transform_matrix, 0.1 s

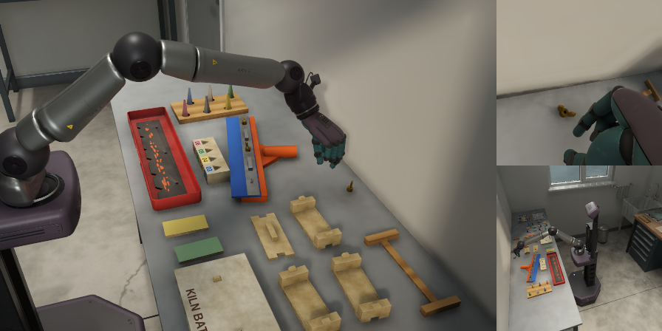R 758 -128 921, 0 0 -100, 65 -76 0, 8, tips 15 31 125, 15 63 125, 6 44 74, -10 40 66, -21 39 60. Base. Camera 250 -1001 1578, 27 78 -56, 95 -32 1
matrix: 0.763 0.647 0.000 0.758 0.647 -0.763 0.000 -0.128 0.000 0.000 -1.000 0.921; gripper: 0.008; thumb: 0.015 0.031 0.125; index: 0.015 0.063 0.125; middle: 0.006 0.044 0.074; ring: -0.010 0.040 0.066; little: -0.021 0.039 0.060
base: 0.000 0.000 0.000

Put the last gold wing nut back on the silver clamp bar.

matrix: 0.744 0.668 0.007 0.795 0.668 -0.744 -0.003 -0.174 0.003 0.007 -1.000 0.914; middle: 0.006 0.043 0.074
